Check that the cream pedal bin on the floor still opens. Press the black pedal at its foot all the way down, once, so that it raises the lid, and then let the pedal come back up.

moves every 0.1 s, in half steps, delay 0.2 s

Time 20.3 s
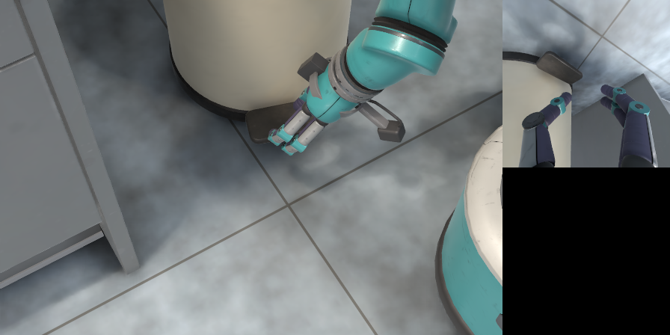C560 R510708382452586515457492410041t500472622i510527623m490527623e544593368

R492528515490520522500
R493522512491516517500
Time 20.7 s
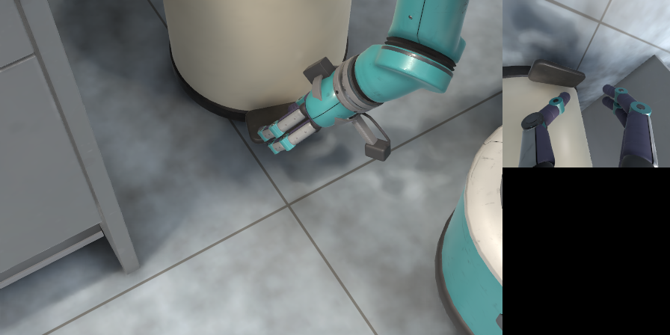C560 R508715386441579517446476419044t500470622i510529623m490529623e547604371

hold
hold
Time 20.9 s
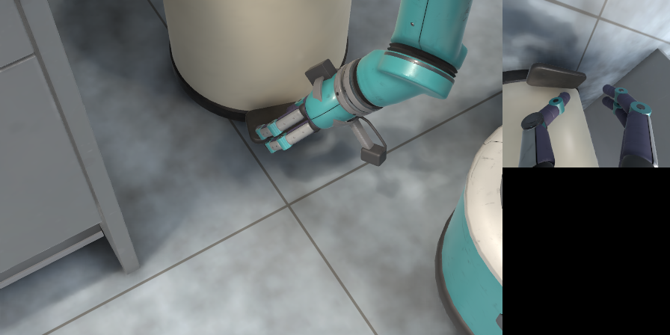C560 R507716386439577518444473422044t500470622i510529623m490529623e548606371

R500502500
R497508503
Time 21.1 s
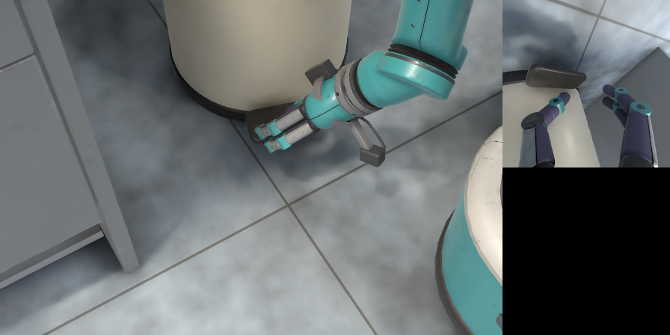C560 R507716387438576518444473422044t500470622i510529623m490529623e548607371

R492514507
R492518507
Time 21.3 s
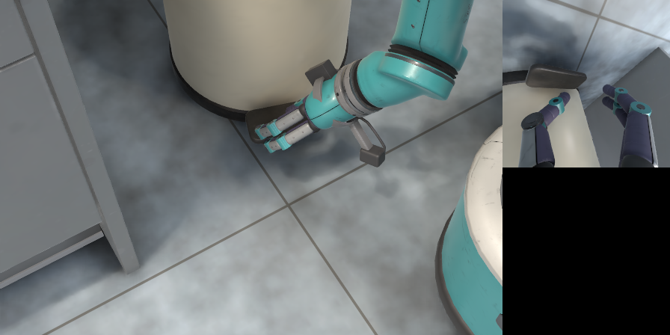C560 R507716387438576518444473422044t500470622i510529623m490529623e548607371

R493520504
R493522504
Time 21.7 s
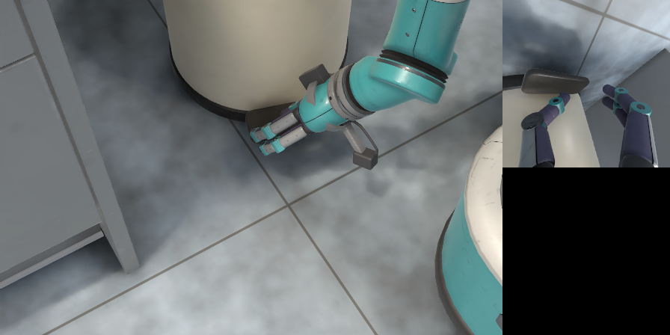C560 R505720388438576518444473422044t500470622i510529623m490529623e549612371

R500522500
R501526498
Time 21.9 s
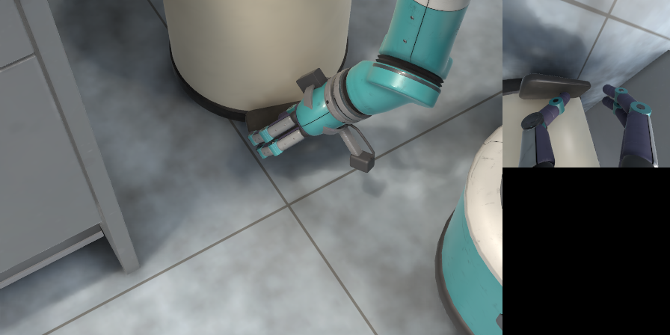C560 R505723388438576518444473422043t500471622i510529623m490529623e549614370

R501530496t500497501
R499532496t500496502
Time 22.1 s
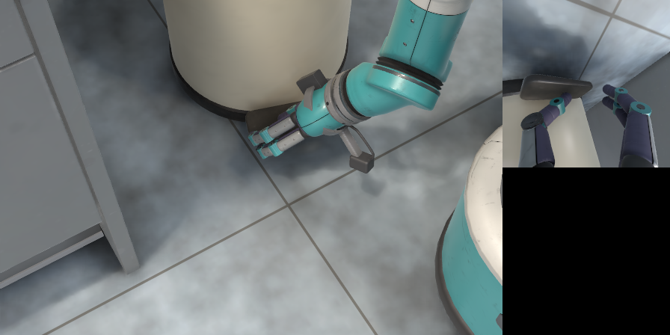C560 R505724389438576519444474422041t500473621i510529623m490529623e550615370

R499532496t500495502
R500530494t500494502
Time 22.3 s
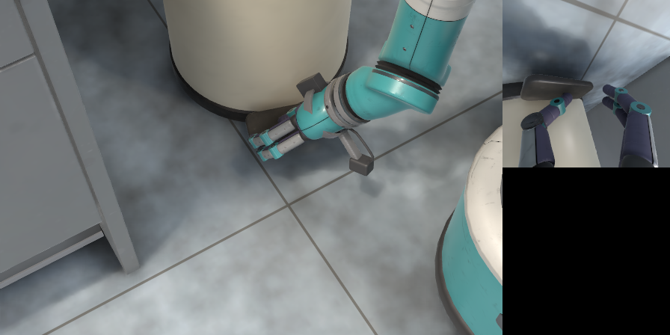C560 R505725389438576519444474422040t500474621i510529623m490529623e550617370

R500528494t500493503
R501526496t500493503
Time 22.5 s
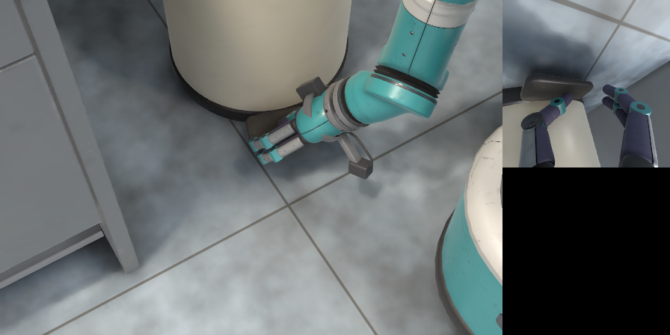C560 R505727389438576519443474422040t500474621i510529623m490529623e551619369

R501524496t500493503
R501520496t500493502
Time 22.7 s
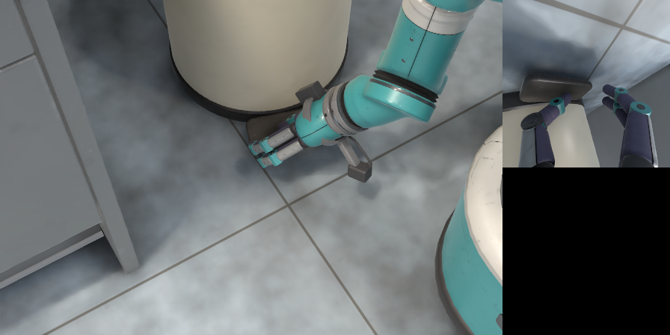C560 R505729389438576519444474421042t500473622i510529623m490529623e551621369

R501522496t500492502
Rt500491502
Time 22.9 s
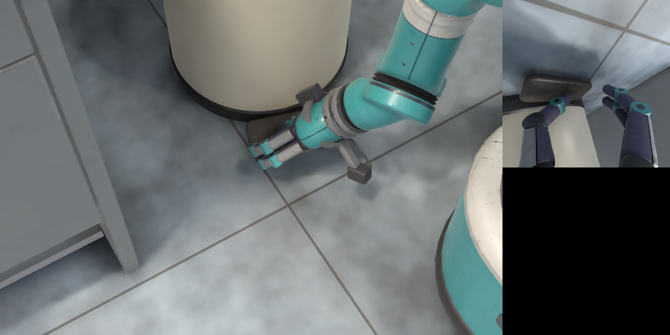C560 R505730389438576520444475421041t500473622i510529623m490529623e552623368

Rt500490502
Rt500489502
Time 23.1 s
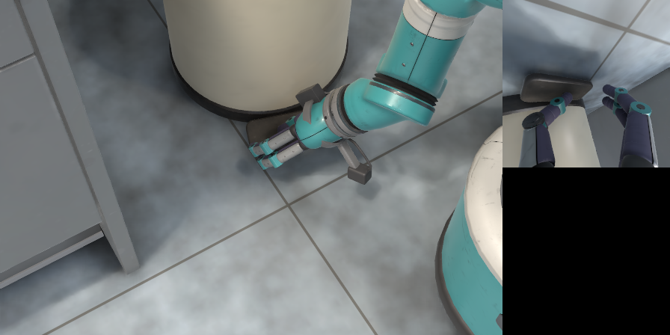C560 R505730389438576520443475421040t500474622i510529623m490529623e552623368

Rt500488502
Rt500487502
R500512494t500486503
R500504494
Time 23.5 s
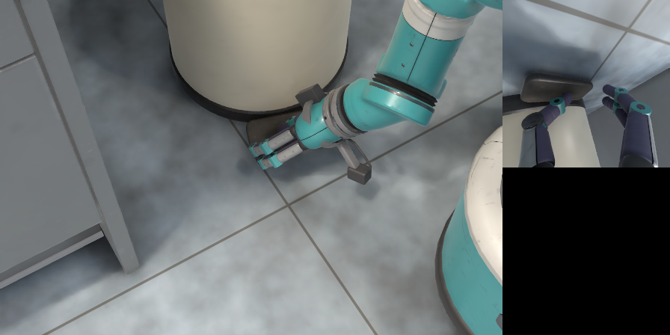C560 R505730389439576520443475421040t500474621i510529623m490529623e552623368

R500496494t500486502
R501490498
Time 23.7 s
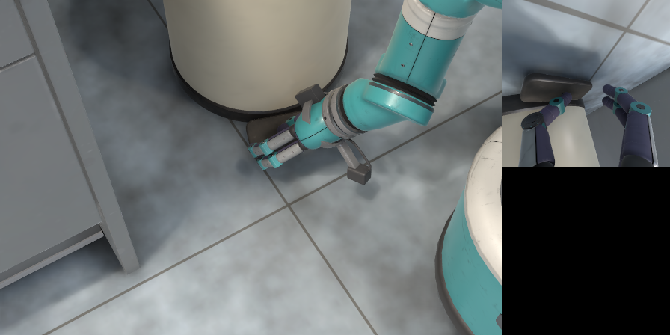C560 R505730389439576520443475421042t500472622i510529623m490529623e551623368

R500484500
R500482500
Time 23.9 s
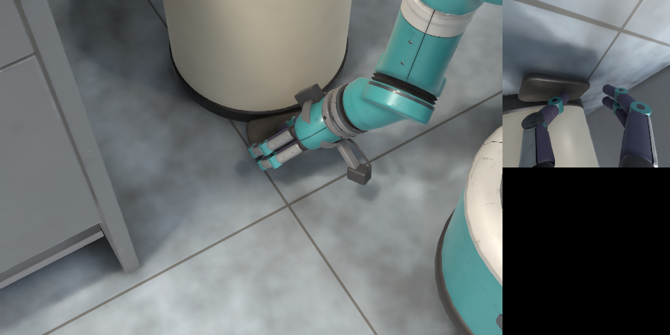C560 R505729388439577519444474422047t500467623i510529623m490529623e551622368

R500482500t500499500
R500482500t500502500
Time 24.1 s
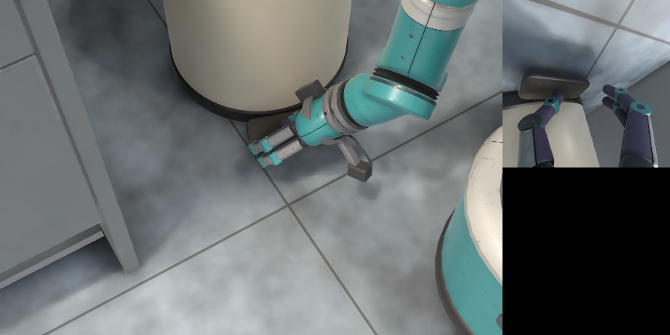C560 R505728388438577518444473422053t500461623i510529623m490529623e551620369

R500484500t500505500
R500482500t500496499i500510500m500510500
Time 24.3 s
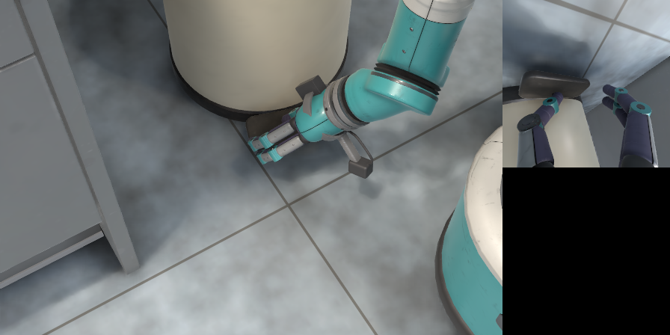C560 R505725388438576518444473422054t500460623i510529623m490529623e550618370

R499472496499500498500t500485498i500518500m500518500
R495460491497498497500t500474497i500525500m500525500
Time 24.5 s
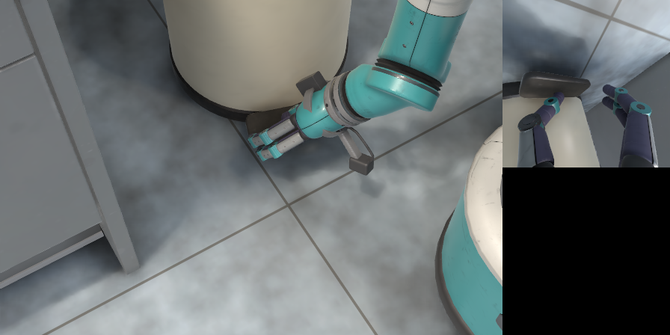C560 R505723388438576518444473422052t500463623i510529623m490529623e550616370

R492442480497494497500t500478499i500524500m500524500
R489428470497492497500t500488500
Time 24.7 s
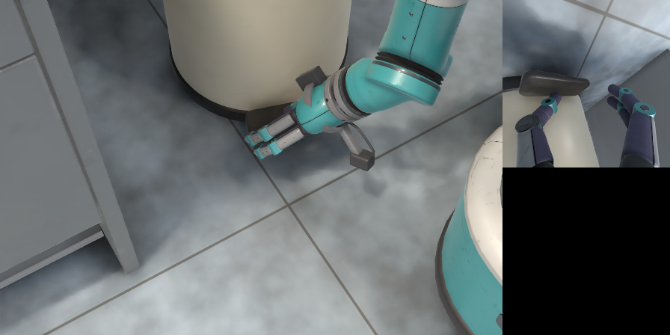C560 R505720388439577518443473422071t500454623i510539624m490539624e549613370

R486422460497490497500t500497501i500511499m500511499
R486422454497488497500t500499500
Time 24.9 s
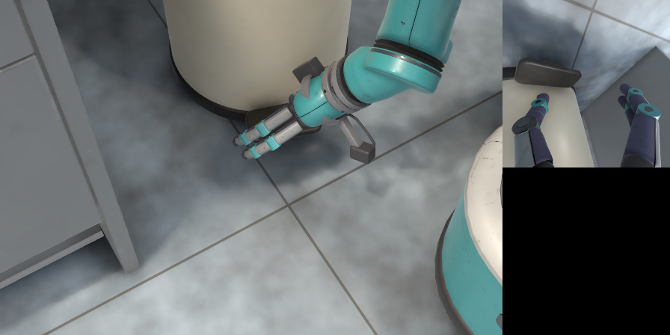C560 R504713385439578515445473421102t500439622i510555624m490555624e547606370

R482426449499486498500t500499500
R482432447500486500500
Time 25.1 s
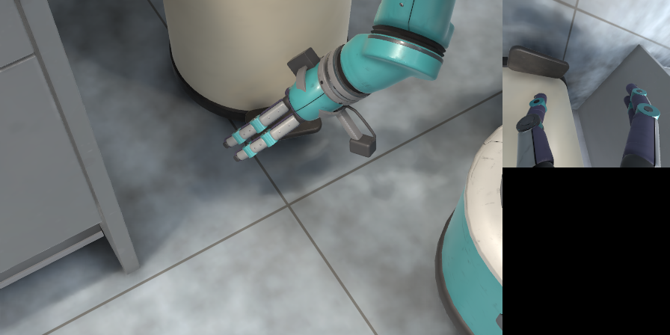C560 R502705381440579512448473419106t500438622i510561623m490561623e545597369

R485448457500488500500
R489464470498492501500
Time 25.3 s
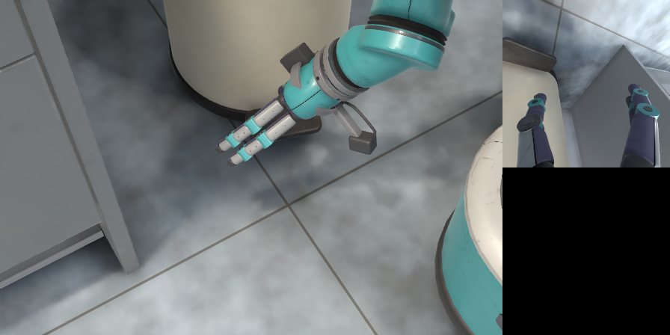C560 R500697375440579510452473417106t500437622i510563623m490563623e543588365

R495482483
R498494494500498500500
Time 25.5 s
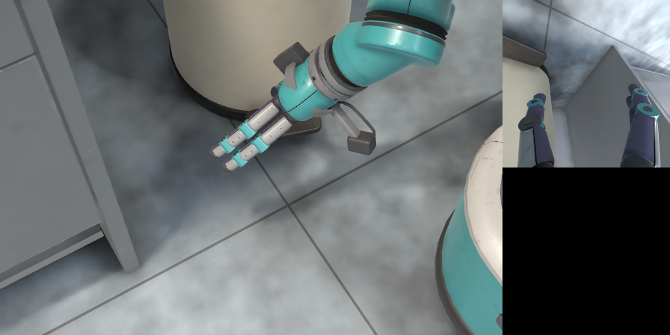C560 R499692371439579508454473415106t500436622i510563623m490563623e542582362

hold
hold
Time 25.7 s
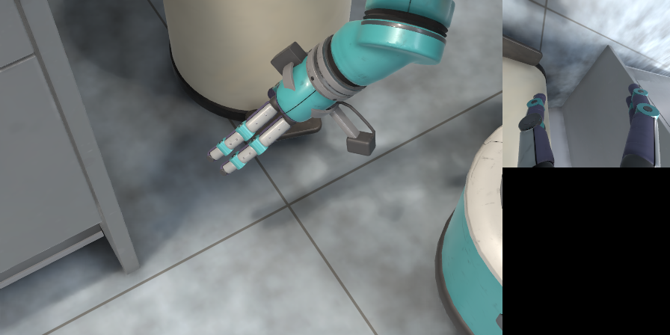C560 R499690369439579506456473415106t500436622i510563623m490563623e542580361

R500502500
hold
hold
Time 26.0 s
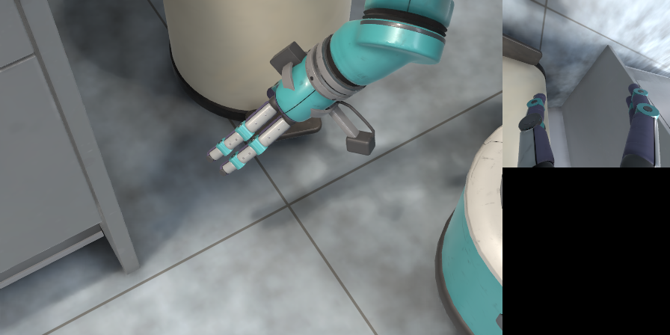C560 R498690369439579506456473414106t500436622i510563623m490563623e542580361

hold
hold
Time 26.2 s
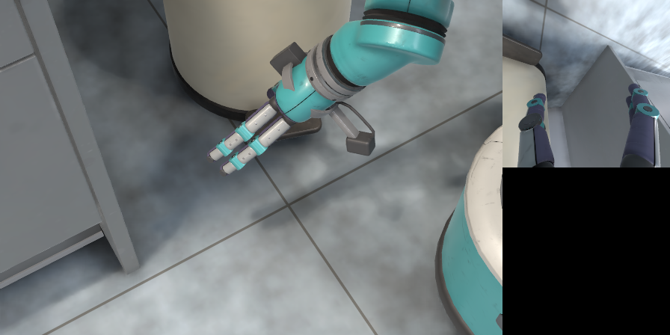C560 R498690369439579506456473414106t500436622i510563623m490563623e542580361

hold
hold
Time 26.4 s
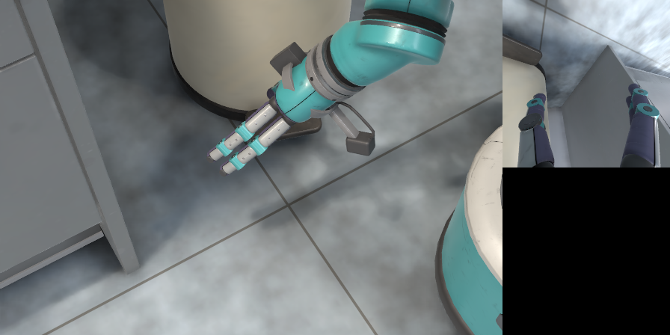C560 R498690369439579506456473414106t500436622i510563623m490563623e542580361

hold
hold
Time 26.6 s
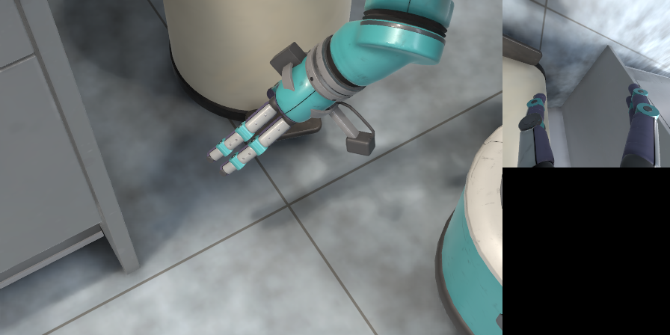C560 R498690369439579506456473414106t500436622i510563623m490563623e542580361

hold
hold
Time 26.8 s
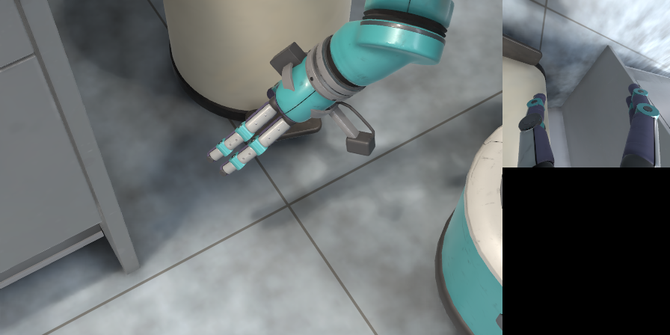C560 R499690369439579506456473414106t500436622i510563623m490563623e542580361

done
